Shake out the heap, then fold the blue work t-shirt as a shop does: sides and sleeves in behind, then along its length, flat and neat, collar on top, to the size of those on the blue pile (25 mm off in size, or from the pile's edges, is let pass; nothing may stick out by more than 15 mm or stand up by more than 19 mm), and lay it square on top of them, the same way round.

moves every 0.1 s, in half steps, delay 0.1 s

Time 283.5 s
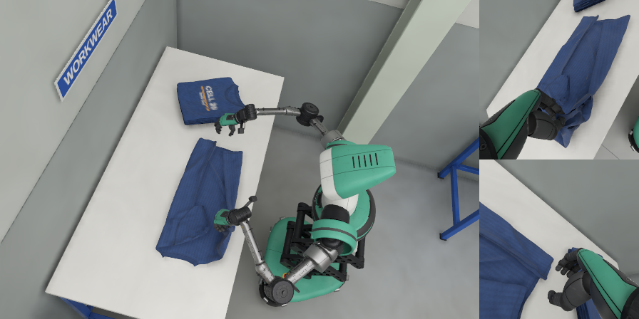C558 R531916543500600500403500523040t515519624i521575625m504574625r488575622l472577609e633890563 L537907416521596484576474440000t517454621i520440626m505447624r487449622l472447609e587891345

L478508511504496507500
L476504512504494505500
L474502512504494505500
L476502512504494505500
L486502509
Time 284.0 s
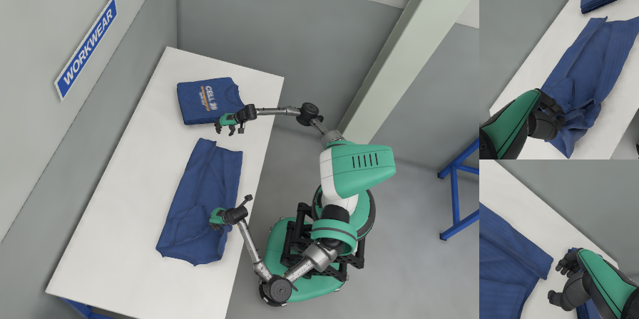C558 R531916543500600500403500523040t515519624i521575625m504574625r488575622l472577609e633890563 L531908419517598487579479443000t517454621i520440626m505447624r487449622l472447609e586893347

L495500504
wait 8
L500500500
hold
hold
L485500505503500503500
L467502508504498507500
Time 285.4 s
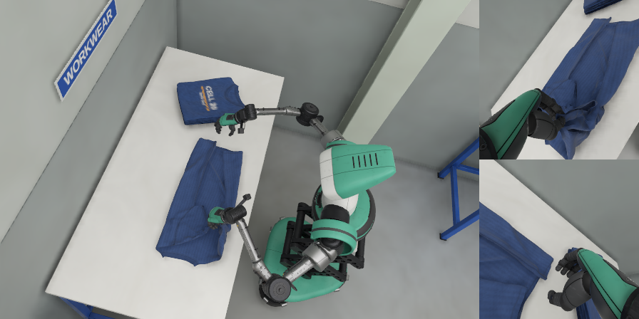C558 R531916543500600500403500523040t515519624i521575625m504574625r488575622l472577609e633890563 L529909420516598488580480443000t517454621i520440626m505447624r487449622l472447609e585893348

L457504511504496507500
L456504514504496507500
L457506511504496507500
L457510511507498508500
L459516511507498508500
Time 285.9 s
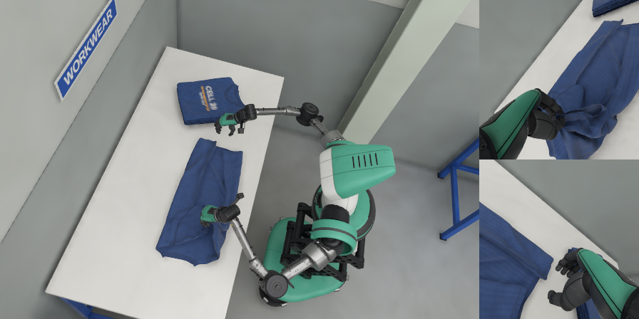C558 R531916543500600500403500523040t515519624i521575625m504574625r488575622l472577609e633890563 L520910423511599492582486445000t517454621i521440626m505447624r487449622l472447609e582894352

L459522511505496509500
L457528511505496509500
L457532511505496509500
L459534511505498511500
L463532509505496511500
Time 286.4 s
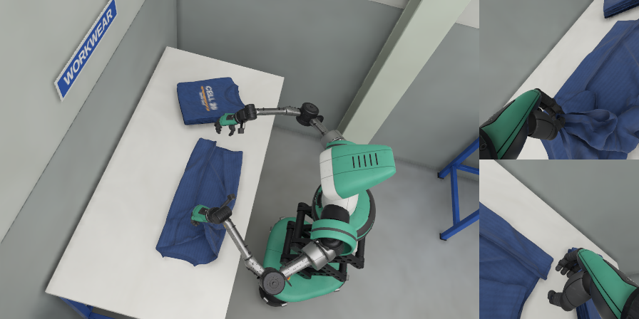C558 R531916543500600500403500523040t515519624i521575625m504574625r488575622l472577609e633890563 L509916426505600497584495446000t517454621i521440626m505447624r487449622l472447609e581897355

L467532508505496509500i499522491
L469532508504496507500
L471534507504496505500
L473534506504496505500e500508506
L475534508504496507500
